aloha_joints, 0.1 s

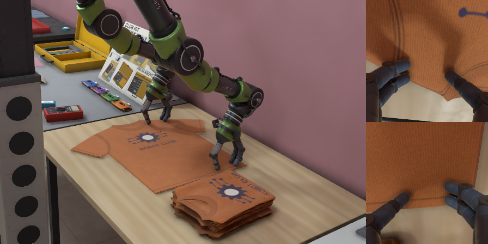R joints -4 28 38 3 -104 4, 521 -182 18, 3 0 -100, 100 1 3, 50, tips 0 -34 145, 12 33 147, -12 33 147. L joints 2 27 40 -1 -105 -1, 518 237 18, 2 0 -100, -100 -1 -2, 50, tips 0 35 145, 12 -32 147, -12 -32 147. Torso joints 770. Base. Camera -462 -1243 770, 55 74 -39, 81 -58 6
[0.032, 0.471, 0.690, -0.015, -1.833, -0.022, 0.40, 0.000, 0.035, 0.145, 0.012, -0.032, 0.147, -0.012, -0.032, 0.147, -0.077, 0.488, 0.661, 0.047, -1.818, 0.066, 0.40, 0.000, -0.034, 0.145, 0.012, 0.033, 0.147, -0.012, 0.033, 0.147, 0.770, 0.000, 0.000, 0.000]

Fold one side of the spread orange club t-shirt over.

[0.032, 0.479, 0.661, -0.016, -1.803, -0.022, 0.08, 0.000, 0.007, 0.136, 0.012, -0.010, 0.141, -0.012, -0.011, 0.141, -0.078, 0.496, 0.633, 0.046, -1.790, 0.067, 0.10, 0.000, -0.008, 0.137, 0.012, 0.012, 0.142, -0.012, 0.012, 0.142, 0.769, 0.000, 0.000, 0.000]
